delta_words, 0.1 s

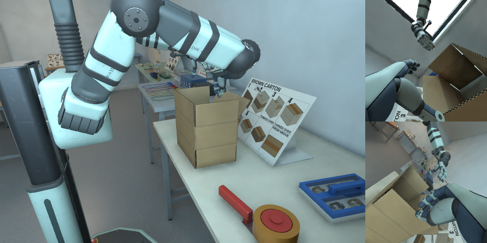R 110 187 696, -6 94 34, -16 -35 92, 5, tips 13 30 104, 18 48 105, 3 48 105, -10 49 102. L 68 176 962, 13 94 -32, -40 35 85, 81, tips 12 31 89, 18 -110 90, 3 -111 91, -11 -111 88. Base. Camera 1282, -2 38 93, 100 5 0

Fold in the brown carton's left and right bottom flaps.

R right 10 down 7 away 4 tipaway 2t500500500i500499500m500500499r500501500 L right 2 down 1 near 2 tipnear 4 tipright 2t500500500i500500500m500500500r500500500 B500500500
